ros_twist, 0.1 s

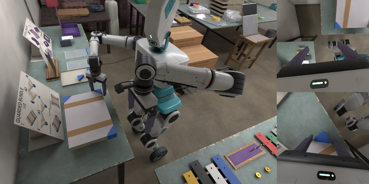R 410 -158 108, 0 0 -100, -62 78 0, 89. L 376 325 369, 0 0 -100, 0 -100 0, 128. Base. Camera 604 641 904, -40 -59 -70, -86 50 7

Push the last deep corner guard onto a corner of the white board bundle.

right_twist: {linear: {x: -0.004, y: -0.013, z: 0.135}, angular: {x: 0.00, y: 0.00, z: 0.00}}
right_gripper: {position: 0.089}
left_twist: {linear: {x: 0.000, y: 0.000, z: 0.000}, angular: {x: 0.00, y: 0.00, z: 0.00}}
left_gripper: {position: 0.128}
cmd_vel: {linear: {x: 0.000, y: 0.000}, angular: {z: 0.00}}
